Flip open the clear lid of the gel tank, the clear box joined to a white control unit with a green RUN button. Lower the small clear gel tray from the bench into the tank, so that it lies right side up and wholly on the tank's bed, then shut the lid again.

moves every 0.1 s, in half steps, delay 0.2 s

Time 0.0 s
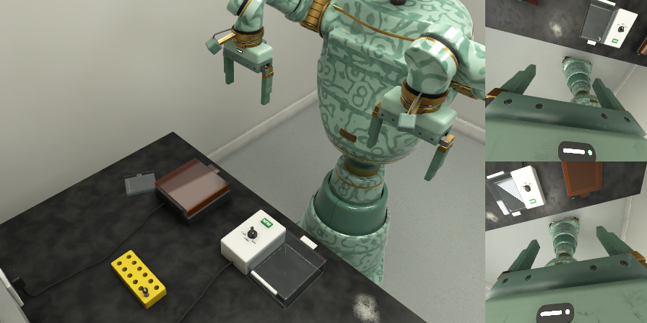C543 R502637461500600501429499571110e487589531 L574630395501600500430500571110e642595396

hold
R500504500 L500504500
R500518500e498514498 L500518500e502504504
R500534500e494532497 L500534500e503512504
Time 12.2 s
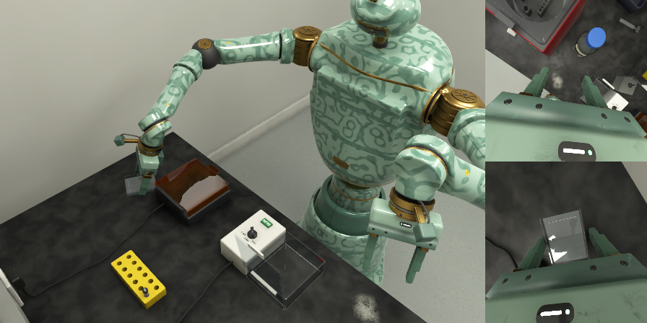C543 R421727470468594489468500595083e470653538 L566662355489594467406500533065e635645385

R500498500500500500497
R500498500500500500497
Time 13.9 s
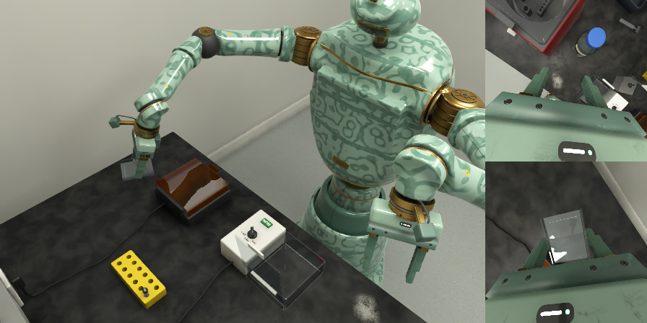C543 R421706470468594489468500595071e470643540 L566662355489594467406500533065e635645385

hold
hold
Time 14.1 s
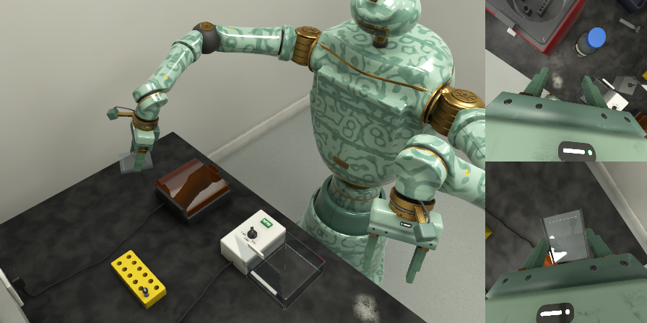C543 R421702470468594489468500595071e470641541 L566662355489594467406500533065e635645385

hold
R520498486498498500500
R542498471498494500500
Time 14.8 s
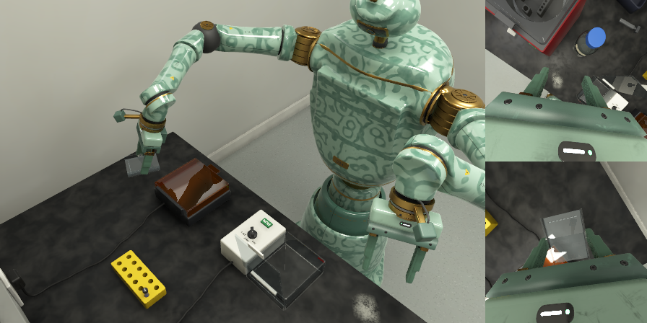C543 R432702462468594488464500593071e471640537 L566662355489594467406500533065e635645385

R586498440500488500500
R586498438500490500500
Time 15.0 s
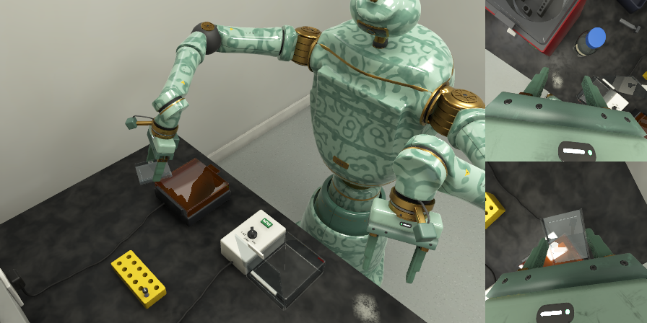C543 R441703455469594486460500592071e472639532 L566662355489594467406500533065e635645385

R588500438500490500500
R586500438500488498500
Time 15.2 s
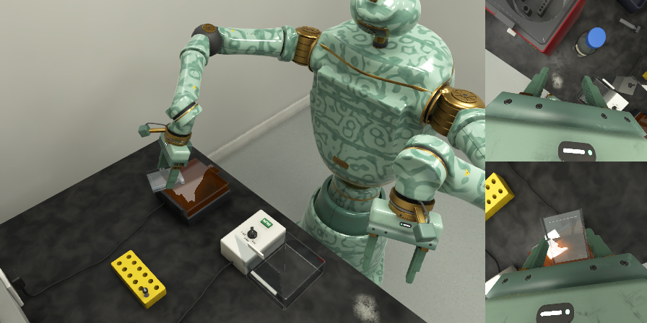C543 R451703449469594485456500590071e473638527 L566662355489594467406500533065e634645385

R588498438500488498500
R588498438500488500500
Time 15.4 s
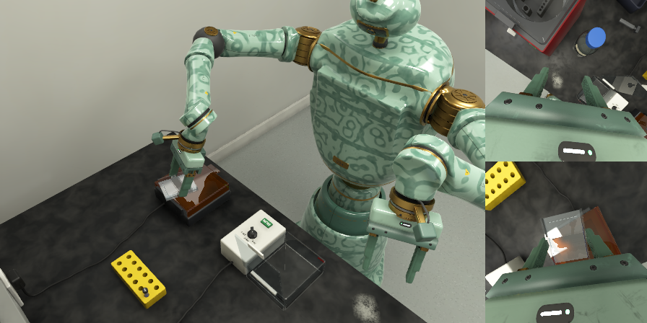C543 R460703442470594484452499588071e475638520 L566662355489594467406500533065e634645385

R588498438498488500500
R588500438498490500500
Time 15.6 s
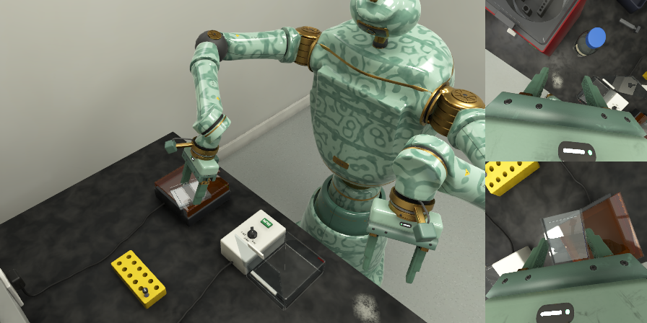C543 R470703435471594483449499586071e479637513 L566662355489594467406500533065e634645385

R586500440500490500500
R588498438500488500500
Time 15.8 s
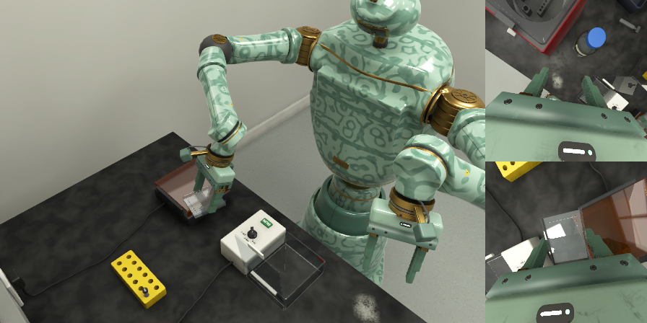C543 R480703428471594481445500583071e483637507 L566662355489594467406500533065e635645385

R586498438498488500500
R588500440498488500500
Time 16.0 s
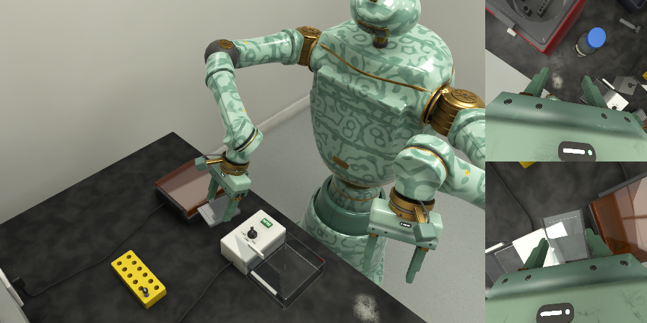C543 R489703421472594481442499581071e488637499 L566662355489594467406500533065e634645385

R586500442500488500500e560514439
R586498440500488500500e565516441
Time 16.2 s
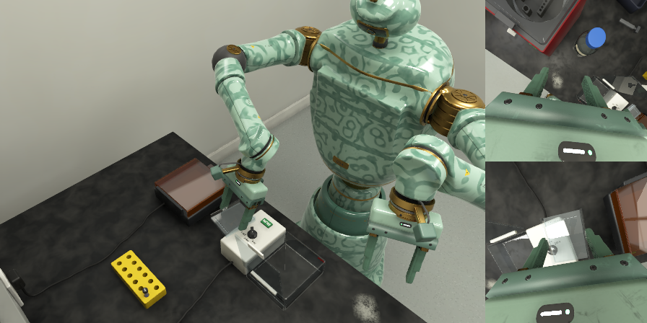C543 R499703414473594479438500579071e494638493 L566662355489594467406500533065e635645385

R588498438498488500500
R584500442498490500500
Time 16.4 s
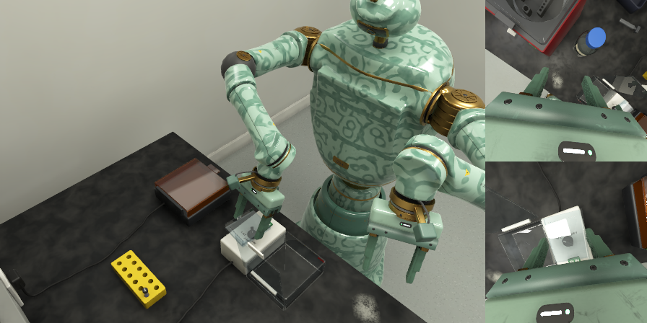C543 R508703408474594478435499576071e501640486 L566662355489594467406500533065e634645385

R568498454500492500500
R548498468500494500500
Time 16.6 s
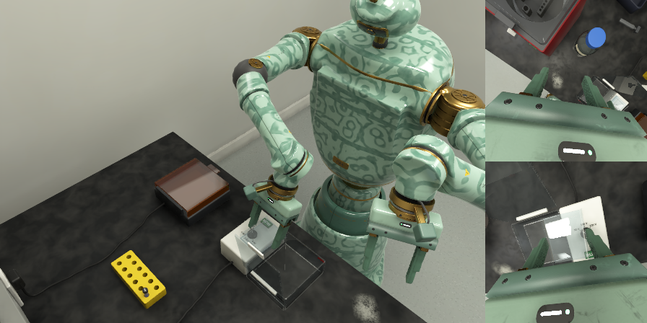C543 R518703401475594477431500573071e510641480 L566662355489594467406500533065e634645385

R524498483498496500500
R507498495
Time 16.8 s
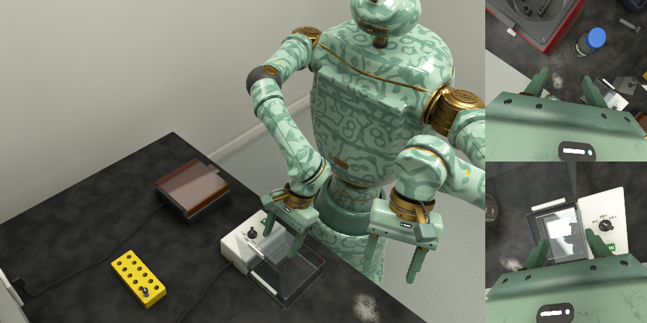C543 R525703396476594477430499571071e517642477 L566662355489594467406500533065e634645385

hold
hold
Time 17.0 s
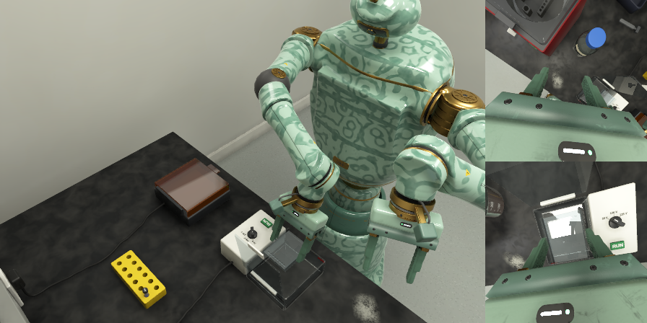C543 R527703395476594476429500570071e518643477 L566662355489594467406500533065e634645385

R502520498
R502542496
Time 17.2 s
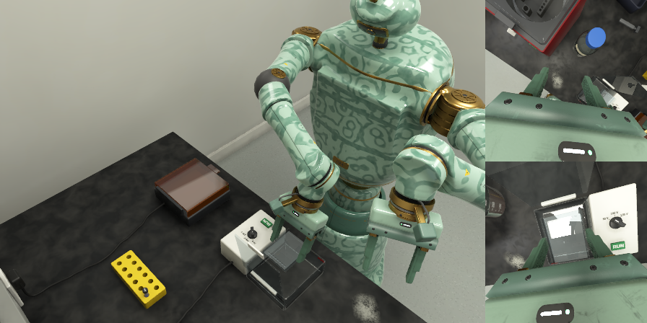C543 R527703395476594476429500570071e518643477 L566662355489594467406500533065e634645385

R502560496
R500570498
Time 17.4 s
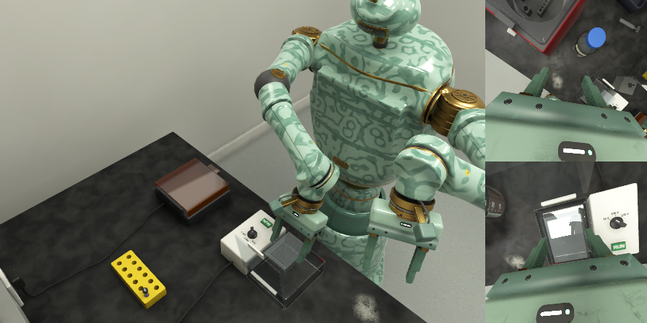C543 R527706394476594476429500570071e518646476 L566662355489594467406500533065e635645385

R500566500
R500558502
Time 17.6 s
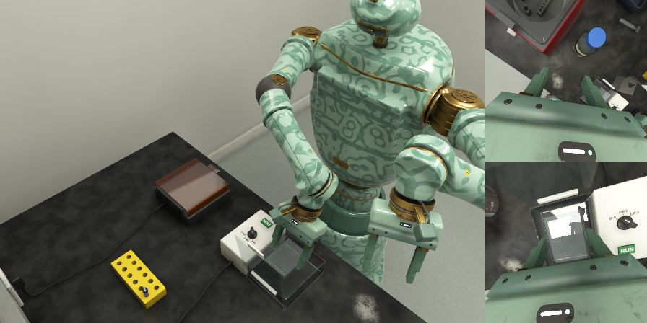C543 R527714394476594476429500570071e519650475 L566662355489594467406500533065e635645385

R502540500
R502524500500500500512
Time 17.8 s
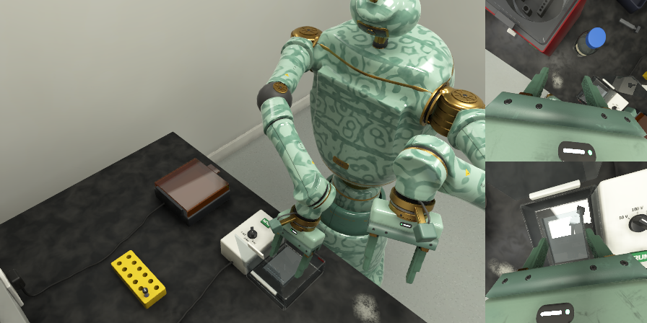C543 R527721394476594476429500570071e520654475 L566662355489594467406500533065e635645385

R500510502
R500502502
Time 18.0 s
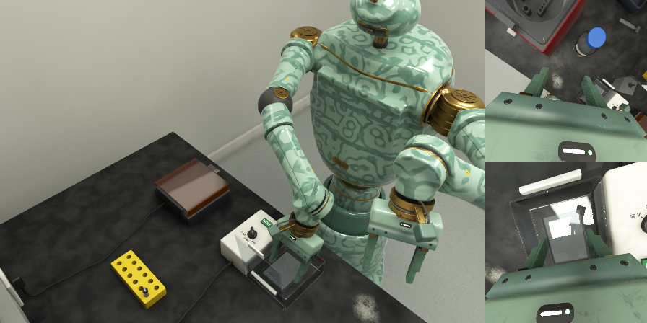C543 R527725394476594476429500570071e521656475 L566662355489594467406500533065e634645385

hold
R502494500
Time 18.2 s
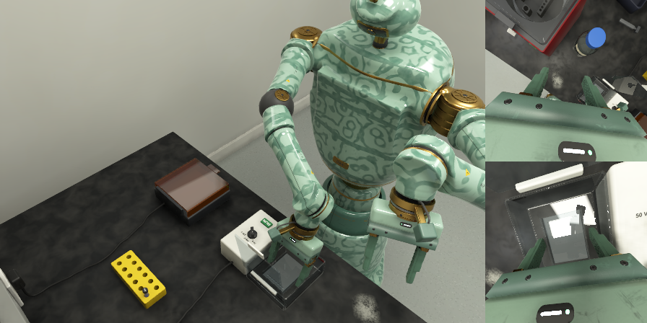C543 R527726394476594476429500570083e521657475 L566662355489594467406500533065e635645385

R502474500
R500448502
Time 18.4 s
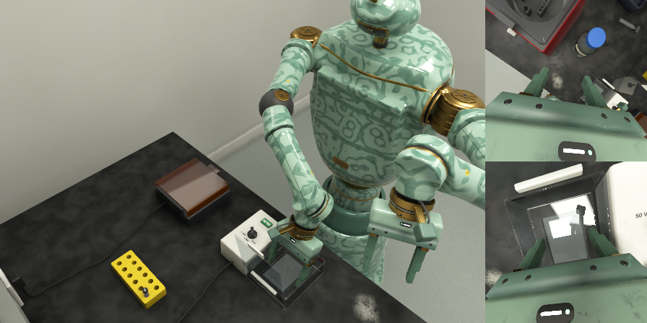C543 R527726394476594476429500570083e521657475 L566662355489594467406500533065e634645385

R498420504
R497404510
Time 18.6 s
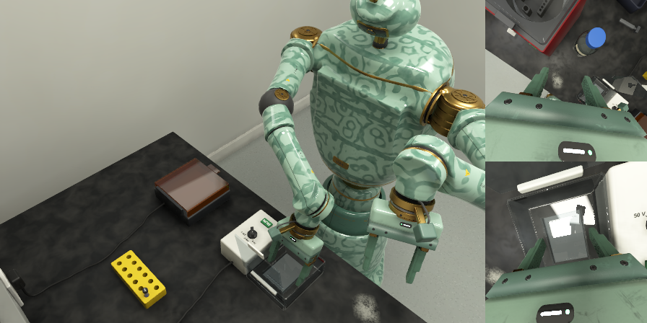C543 R527722394476594476429500570083e520653475 L566662355489594467406500533065e634645385

R480410532e451442526
R463430558 L498498504
